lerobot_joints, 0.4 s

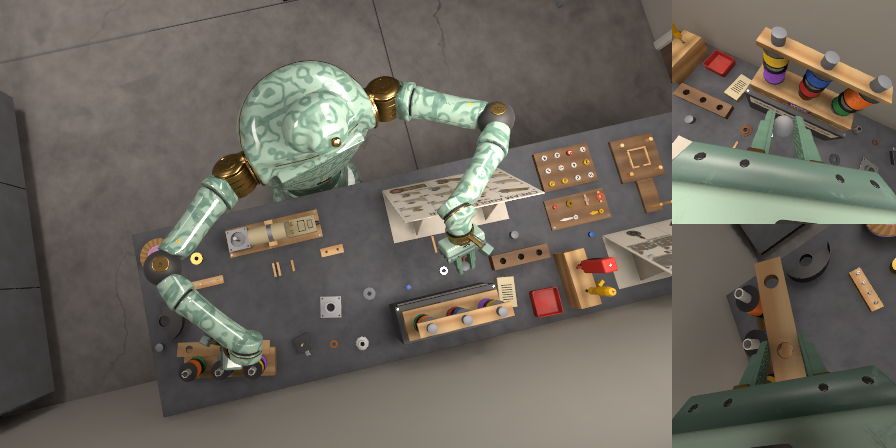R joints 137 59 -126 90 128 -132 10, 498 -517 203, -10 -54 -84, -88 45 -18, 39. L joints 126 45 -94 105 99 -90 -92, 617 203 299, 69 -2 -72, -3 -100 0, 26. Torso joints 261. Base. Camera 459 -126 1405, -10 6 -99, 47 88 1
{"right_j1.pos": 136.6, "right_j2.pos": 59.2, "right_j3.pos": -126.0, "right_j4.pos": 89.8, "right_j5.pos": 128.1, "right_j6.pos": -132.0, "right_j7.pos": 10.1, "right_grip.pos": 36, "left_j1.pos": 125.7, "left_j2.pos": 44.8, "left_j3.pos": -94.4, "left_j4.pos": 104.6, "left_j5.pos": 98.8, "left_j6.pos": -89.9, "left_j7.pos": -92.4, "left_grip.pos": 23, "t1.pos": 260.8, "forward.pos": 0.0, "left.pos": 0.0, "turn_left.pos": 0.0}

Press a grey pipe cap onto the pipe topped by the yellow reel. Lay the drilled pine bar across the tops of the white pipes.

{"right_j1.pos": 136.6, "right_j2.pos": 59.2, "right_j3.pos": -125.9, "right_j4.pos": 89.9, "right_j5.pos": 128.1, "right_j6.pos": -132.0, "right_j7.pos": 10.0, "right_grip.pos": 26, "left_j1.pos": 127.0, "left_j2.pos": 43.5, "left_j3.pos": -94.8, "left_j4.pos": 105.1, "left_j5.pos": 99.6, "left_j6.pos": -91.7, "left_j7.pos": -88.8, "left_grip.pos": 1, "t1.pos": 260.7, "forward.pos": 0.0, "left.pos": -0.1, "turn_left.pos": 0.0}
